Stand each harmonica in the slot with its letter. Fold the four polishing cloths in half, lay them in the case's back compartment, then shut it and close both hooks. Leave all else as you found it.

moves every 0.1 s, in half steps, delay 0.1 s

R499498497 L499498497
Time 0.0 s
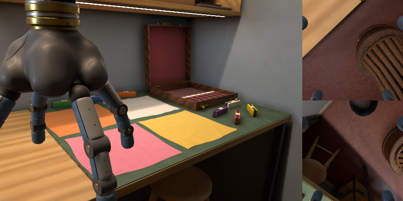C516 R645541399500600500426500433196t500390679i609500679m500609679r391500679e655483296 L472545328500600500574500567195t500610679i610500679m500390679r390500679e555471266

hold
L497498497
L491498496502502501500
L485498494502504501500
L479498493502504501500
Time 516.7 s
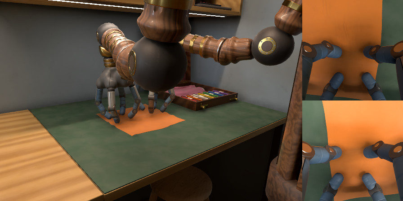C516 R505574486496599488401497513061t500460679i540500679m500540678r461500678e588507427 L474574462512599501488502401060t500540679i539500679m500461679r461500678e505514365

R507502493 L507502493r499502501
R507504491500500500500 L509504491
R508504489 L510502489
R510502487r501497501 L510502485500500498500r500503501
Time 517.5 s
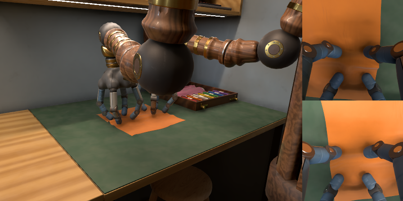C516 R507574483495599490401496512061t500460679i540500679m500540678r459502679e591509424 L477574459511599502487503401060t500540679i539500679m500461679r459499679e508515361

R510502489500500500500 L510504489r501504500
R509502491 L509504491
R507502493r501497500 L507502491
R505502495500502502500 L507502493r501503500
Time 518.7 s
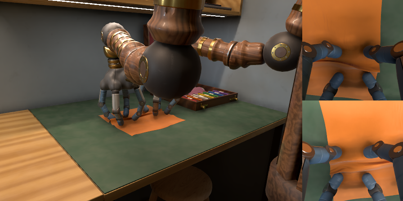C516 R509575481494599491401495512060t500460679i540500679m500540678r461499678e594510422 L478574457510599504488505401060t500540679i539500679m500461679r460501679e510515358

R502506498500502502500 L505508497500498500500
R502508498t500502500i498500500m500498500r501500501 L504510499t500498500i498500500m500502500r502500500
R502508500498500500500t500502499i497500499m500497499r502501500 L502512498t500498499i496500499m500504499r504499499
R501510504498500498500t500506498i492500497m500492497r507500498 L500512498t500494498i491500497m500509497r509499497
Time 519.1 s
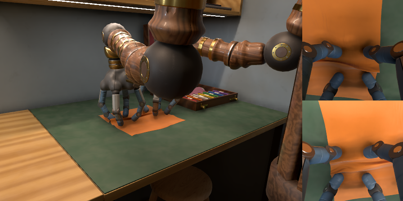C516 R509575481493599491401495513059t500461679i539500679m500539678r462500678e595510422 L478575457509600504488505401058t500539679i539500679m500461679r461501678e511515358

R501512506496500497500t500509497i487500495m500488495r512500496 L498512500497500495500t500492497i487500495m500513495r513499496
R501510506 L496512499i490500496
R501508504496500499500m500493498 L493510503498500498500
R499506506498500500500t500504499i497500499r504500499 L491508505t500494499r504500499
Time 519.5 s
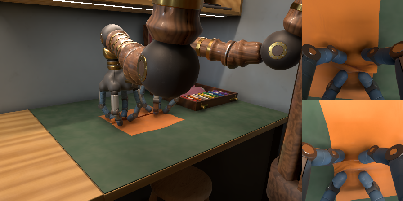C516 R509576482496599490401497513041t500468676i527500674m500528674r472500674e593510423 L477576456510599501489503401041t500534676i527500674m500474674r473500674e509515359

R498506510t500504499i498500500m500497500r503500500 L491508505500502498500i498500500m500502500
R500506510500500500500i498500500 L491506505
R501506508t500503500i498500500m500498500r502500500 L491506503t500497500i498500500m500502500r502500500
R499504508500498500500i498500500m500498500 L494506501500500500500i498500500m500502500
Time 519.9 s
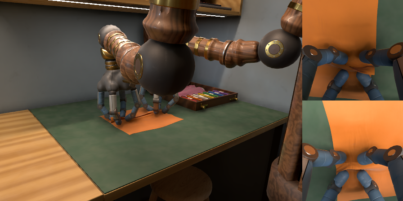C516 R509576484497599489401499514034t500472675i525500674m500525674r477500673e591509425 L476576457511599500488501401034t500529675i525500674m500476674r476500674e508515361

R501504508500498500500t500502501i498500500 L494506501t500498501i498500500m500502500r502500500
R501504508500500500500t500502501i497500500m500498500r501500501 L494504501500502500500i498500500m500502500
R501504506500500500500m500498500 L493504503t500498500i498500499r501500500
R501504506t500502500i497500499m500497499r502500500 L493506503500500500500t500498500i497500499m500503499r502500500
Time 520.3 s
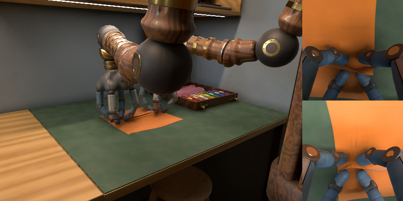C516 R509576485499599488401500514029t500474675i522500674m500523674r479500673e590508426 L475576457511599498488499401028t500526675i522500674m500478674r478500673e507514362

R501504506500500500500t500502500 L494506501500500500500
R501504508500500498500t500502500i497500500m500498500r501500500 L494504501i498500500m500502500
R501504508i498500500m500498500r501500500 L494504501500502500500t500499501r501500500
R501504506t500501500i498500500 L496504501i498500500m500502500
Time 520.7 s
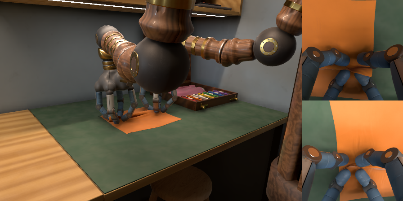C516 R510577486500599487401502514023t500477674i520500673m500520673r482500673e589508427 L473577457512599497488498401024t500524674i520500673m500480674r481500673e506514363

R501504506t500501501m500498500r501500501 L496504501t500499501r501500501
R501504506i499500500 L494506501i498500500
Rt500501501i499500500m500498500 Li497500499m501503499r502500500
R499504504t500501501i498500500r501500501 Lt500499500
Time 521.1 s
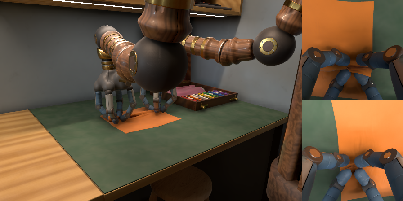C516 R510577487500599488401502514019t500479674i518500673m500518673r484500673e588507427 L473577457512599496488498401021t500522674i519501674m500481674r483499673e505514364

Rm500498499r501500500 Lt500499501
Rt500502500i498500500m500498500
Ri498500500m500498500r501500500 Lm500503499r501500500
Rm500498500 Lt500499500i497499499
Rt500502500i498500500r501500500 Lm500504499
Ri498500499 Li497499500r501500500
Rt500502500m500499500r501500500
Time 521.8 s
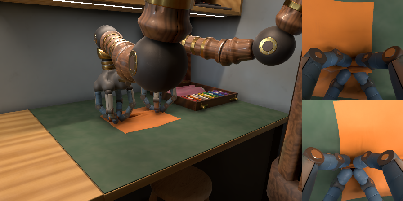C516 R510577487501599488401502514014t500481675i515500673m500515673r486500673e588507427 L473577457512599496488498401018t500521674i517501673m499483674r484500673e505514364

Lt500499500
Rt500502500m500499500r501500500 Lr501501500
Ri499500500r501500500 Lt500498501
Rt500502500 Li499500500
Rt500503500m500499500r501500500 Lm501501500r501500500
Ri498500500 L500506502t500498500i498500500r502500500
Rt500503499m500498499r502500499 Lm500502500
Rt500503499 Lt500497499i498500499r502500499
Ri498500499m500497499 Lm500502499r502500499
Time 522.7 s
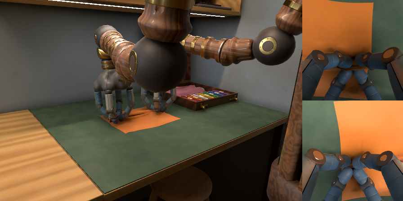C516 R510576487501599488401503514012t500482675i513499673m500514673r487500673e588507428 L472576457512599496488497401014t500520675i514500674m500486673r486500673e505514364

Rt500503499
Ri498501499
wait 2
R498504502r502500500
L500504502
R498502502 L500502502
R498500500
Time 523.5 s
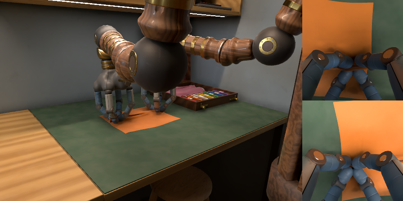C516 R510576487501599488401502514010t500483675i512499673m500513674r488500673e588507428 L472576457512599496488498401012t500519675i514501673m500487673r487500673e505514364

Ri498501499 L500500502502500500500
R500498500t500503499 L502498500t500498500
Lm500502500
R500496500m500497499r502500499 L502496498i498499500r502500500
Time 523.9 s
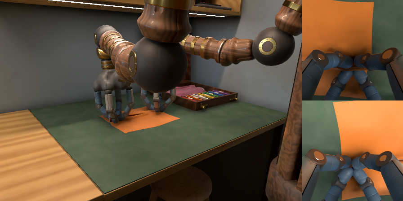C516 R510576487500599488401502514010t500484675i512499673m500513674r488500673e588508427 L472576457512599497488498401011t500517675i514501673m500487673r487500673e505514364

Lt500499500
Lt500498500i497499499m500503499r503500499
Ri498501500
Li496499499m501504499r503500499
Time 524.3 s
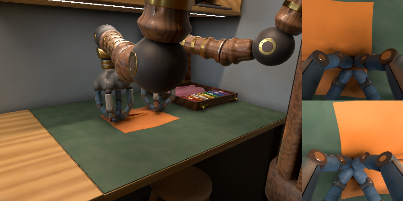C516 R509576487500599488401502513009t500485675i511500673m500513674r488500673e588508427 L472576457512599497488498401009t500516675i513501674m499487674r488500674e505514364

Rm500497498 Lt500498499
Rt500503499i498500499 Li496499498m501504498r504500499
Rr503500499 Lt500497499i495499498m501505498
hold
Rm500496499 Lr504501498
Ri498500499 Lt500497499i494499497r505501498
Lm501505497
Rt500503499m500496498
R502500498 Lt500496498m501506497r506501497
R504500499r504500498 L502500500
Rt500503499i497501499
hold
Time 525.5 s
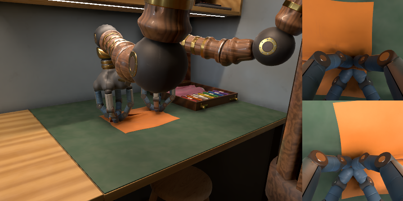C516 R510576487500599488401501513007t500485676i510499673m500512674r489501674e589508427 L472576457512599497488498401007t500515676i513502675m499488675r488499675e505514364

Rt500503499m499495498
hold
Rt500504498r505499498 L502498498
Ri497500498
R502498498 L502496498
R502496498 L502494500
R502492498m500495497 L502492500
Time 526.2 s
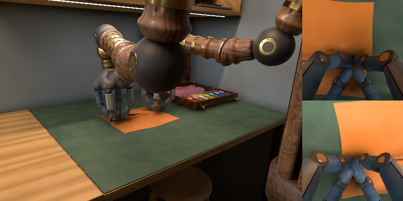C516 R510576487500599488401501513006t500486676i509500673m500511675r489501674e589508427 L472576457512599497488498401007t500515676i513502675m499488675r488499675e505514364

R502488500 L502488498
R502486500 L502486498
R500484498 L502484498
R500484498 L502484498
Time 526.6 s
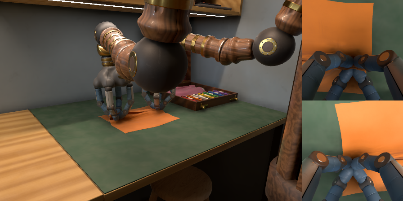C516 R510573487500599488401501513007t500486676i510499673m500512675r489501675e589508427 L472573458511599497488499401007t500515676i513502675m499488675r488499675e505514364

R502484498 L500486498
R502488500 L500488500
R502490500 L502490500
L502492498
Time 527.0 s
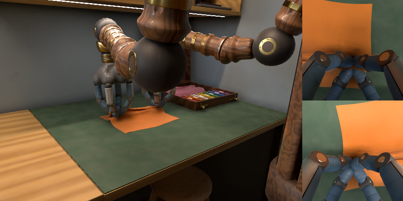C516 R510571487500599488401501513007t500486676i510499673m500512675r489501675e589508427 L472571458511599497488499401007t500515676i513502675m499488675r488499675e505514364

R502496498 L502494498
hold
hold
hold
hold
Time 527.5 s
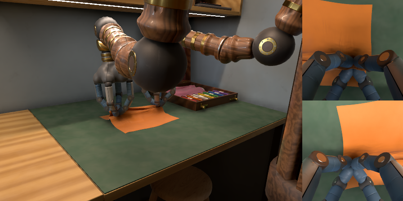C516 R510570487500599488401501513007t500486676i510499673m500512675r489501675e589508427 L472570457512599497488499401007t500515676i513502675m499488675r488499675e505514364

hold
hold
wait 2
R502496498502500500500 L502498498502500500500
R502496498504500503500 L502496498504500503500
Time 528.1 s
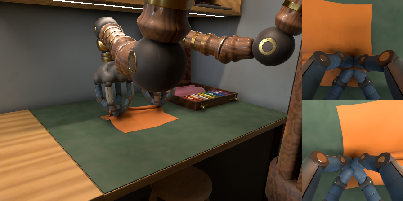C516 R510570487500599488401501513007t500486676i510499673m500512675r489501675e589507427 L472570457512599497488498401007t500515676i513502675m499488675r488499675e505514364

R502496498504498503500 L502494498504500503500
R503494496506498503500 L505492497505500505500
R503490496509500505500 L503492496509500505500
R505490495511500508500 L503490496511500508500
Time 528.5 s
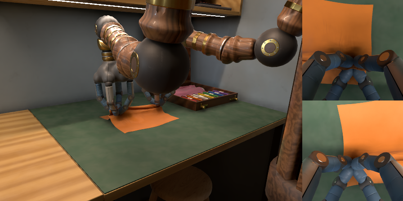C516 R510569487498600491401499513007t500486676i510499673m500512675r489501675e590508426 L473569457509600500488501401007t500515676i513502675m499488675r488499675e507514362

R505490495513500508500 L505488497513500508500
R505490495513500506500 L507488497513500508500
R503488496513500508500 L505488495513500508500
R505488497513500508500 L503488496513500508500
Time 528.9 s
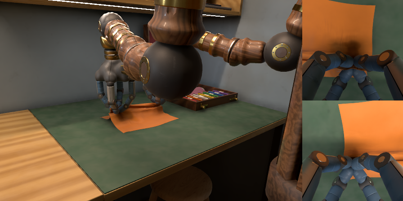C516 R510567487493600500401493512007t500486676i510499673m500512675r489501675e596511421 L473567457504599509487510401007t500515676i513502675m499488675r488499675e511515356

R505488497515500508500 L505488495515500508500
R505486493515500508500 L505486495515500510500
R505482491515500508500 L505484493515500510500
R507482493515500508500 L507480493513500508500
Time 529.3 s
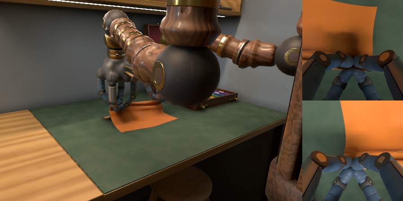C516 R510564486487598511402485511007t500486676i510499673m500512675r489501675e602513417 L473564457497598520486519403007t500515676i513502675m499488675r488499675e517516349

R509482491513500508500 L509478493513500508500
R509478491513500508500 L509478491515500508500
R510476489515500508500 L510478489515500508500
R510476489515502508500 L512478490513502508500i493498497
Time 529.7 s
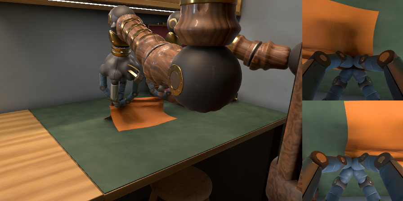C516 R512560485481596521403478509007t500486676i510499673m500512675r489501675e609515411 L474560456491595530485529405007t500515676i513502675m499488675r488499675e523516342

R512476490513502508500 L512476490513502508500
R512476488513500508500 L512474490513500508500
R514476488513500508500 L514474490513500508500
R516474488511500506500 L518474491511500506500t500496498
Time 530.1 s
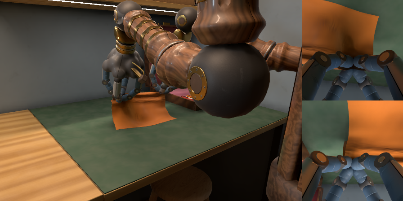C516 R514554483475592531404471507007t500486676i510499673m500512675r489501675e616516406 L476554454486591540482537409007t500515676i513502676m499488675r488499675e529515334

R518474489509502505500 L520474489509500505500
R520472489507502505500 L520472489509502505500
R524472490508500503500 L522472489510502503500
R524472491508500503500 L526472490508500503500
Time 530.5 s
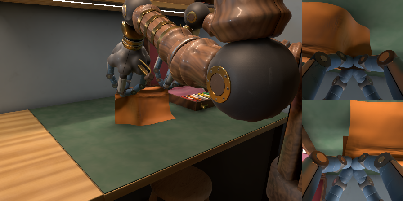C516 R517549481471588538406467506007t500486676i510499673m500512675r489501675e623516402 L480548452482587547480543412007t500515676i513502676m499488675r488499675e534513327

R526472492508502503500 L528472492506500503500
R530474492506502501500 L529474494506502503500
R531478497504502501500 L531478497
R532480501 L535480499504500501500
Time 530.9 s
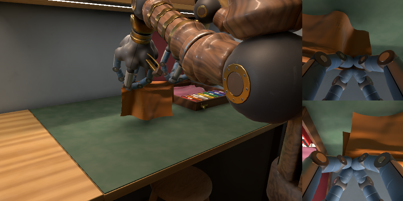C516 R523542480470585543407465504007t500486676i510499673m500512675r489501675e629516399 L486542451481584551478547415007t500515676i513502676m499488675r488499675e537511322

R536484504502500500500 L536484504
R539486508 L537486508
R539488510 L537488510
R535492509 L537490512e503502509
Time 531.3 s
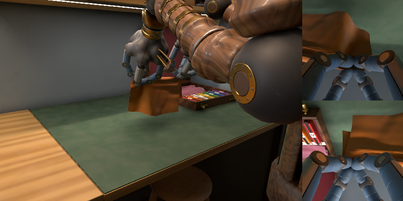C516 R531539481469584544407464504007t500486676i510499673m500512675r489501675e634515396 L494539452481583552478548415007t500515676i513502676m499488675r488499675e538511320

R529492509 L531492509e502500510
R523494508 L521494505498502498500
R516496504 L516496502
R510498502498500498500 L510498502
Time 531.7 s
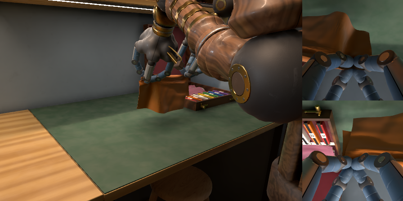C516 R537537483469584544407464504007t500486676i510499673m500512675r489501675e636515394 L500537454481583552478548415007t500515676i513502676m499488675r488499675e538511322

L506498501
R502496498
hold
hold
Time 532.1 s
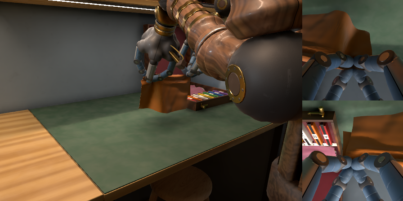C516 R539537484470585543406465504007t500486676i510499673m500512675r489501675e636515394 L502537455482584552477548415007t500515676i513502676m499488675r488499675e538511322

R500500498
hold
hold
hold
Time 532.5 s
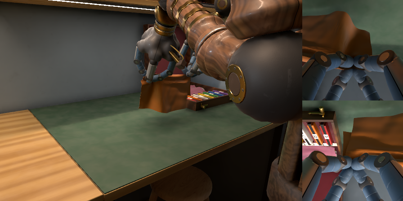C516 R539537484470585543406465504007t500486676i510499673m500512675r489501675e636515394 L502537455482584552477548415007t500515676i513502676m499488675r488499675e538511322

R498498498
hold
hold
hold
hold
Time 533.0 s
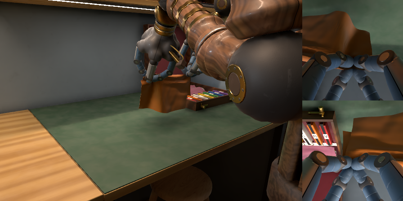C516 R538537484470585543406465504007t500486676i510499673m500512675r489501675e636515394 L502537455482584552477548415007t500515676i513502676m499488675r488499675e538511322

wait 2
R502498498 L502498498
R504498501 L504498501
R510498503502500502500 L510498503
R515496508 L515496506502498502500
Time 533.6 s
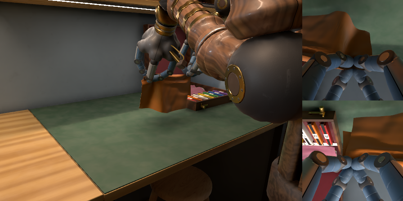C516 R539537484470585543406465504007t500486676i510499673m500512675r489501675e636515394 L502537455482584552478548415007t500515676i513502676m499488675r488499675e538511322

R522494514 L520494513
R528492516502500500500 L528492518502500500500
R535492522504500503500 L535492522504502501500
R540490526 L541492524504500503500
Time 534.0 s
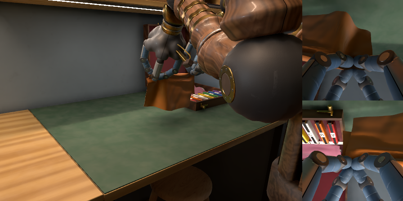C516 R544536488469584545407464504007t500486676i510499673m500512675r489501675e638515393 L507535459481583553478549416007t500515676i513502676m499488675r488499675e537512324

R542488529504500503500 L544490527
R546490531 L546488531504500503500
R546490531504502503500 L546490531
R546490531504502503500e515496496 L546490531504502503500
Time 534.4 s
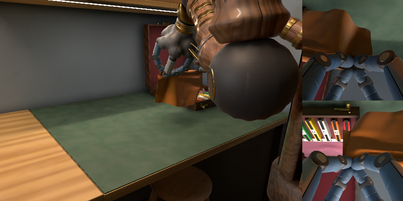C516 R554534495468583546408462503007t500486676i510499673m500512675r489501675e641514390 L517533466479581555477550417007t500515676i513502676m499488675r488499675e534513329

R546490531504500503500 L546490531
R543492533504500503500 L545492533504500501500
R543494535506500503500 L543492535506500503500
R543494537506500503500 L541494535
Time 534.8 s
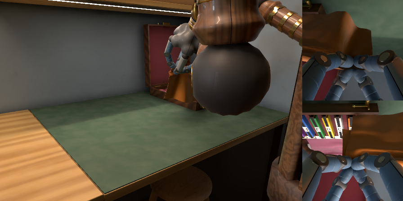C516 R564532503466581548408460502007t500486676i510499673m500512675r489501675e643513389 L527532474477579557476552418007t500515676i513502676m499488675r488499675e529515337

R543496537506502503500 L541496535504500503500
R539496536 L541498537506502503500
R539496536504500503500 L539498536506502503500
R539498536506500503500 L539498536506500501500
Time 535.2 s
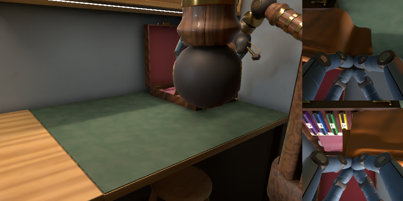C516 R573531512464578551409458501007t500486676i510499673m500512675r489501675e643513389 L537531482475577559474554420007t500515676i513502676m499488675r488499675e524516347

R539498536506500503500 L541498537504500501500
R541496539506500503500 L539498538504502503500
R539498538506500503500 L537498538506502503500
R533498537506502503500 L533498537506500503500
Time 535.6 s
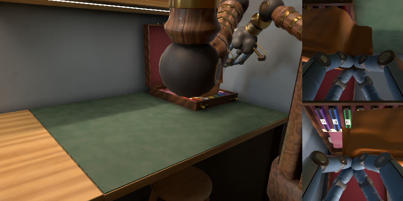C516 R582531521462575554410456499007t500486676i510499673m500512675r489501675e642514391 L545531492473574562473556422007t500515676i513502676m499488675r488499675e519515360

R526496538507502505500 L529498537506500503500
R521498538507500505500 L521498538506502503500
R513498536507500505500 L510498538507502505500
R504498539509500505500 L504498537509502505500
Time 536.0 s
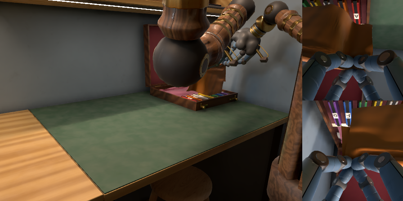C516 R588531530459571557412452497007t500486676i510499673m500512675r489501675e639514393 L551531501471570565471558424007t500515676i513502676m499488675r488499675e516513372

R498500538509500505500 L498498538509500505500e487490534
R494498538509502505500 L492500539509500505500
R490498539509502507500 L488498539509502505500
R486500538509500507500 L488498537509502505500
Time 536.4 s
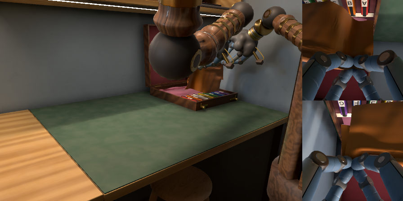C516 R587531540456566561415448495007t500486676i510499673m500512675r489501675e635515397 L550531510468564569468561428007t500515676i513502676m499488675r488499675e514511379

R485500534509500505500 L484498536509500505500
R481500531507500505500 L481500533507500505500
R477498533508500503500 L477498531505500505500
R475498533506502503500 L475500531506500503500
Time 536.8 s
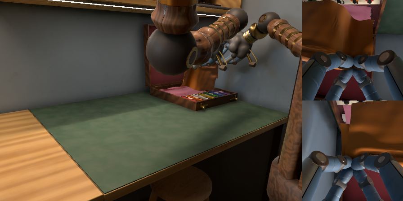C516 R583531548453560565417445491007t500486676i510499673m500512675r489501675e631516402 L547531519465559573465564431007t500515676i513502676m499488675r488499675e512509384

R473498532505502505500 L473500532506502503500
R473498530506500503500 L473498532506502503500
R473498530506500503500 L473500530506500503500
R473500530506500503500 L473500530506500503500
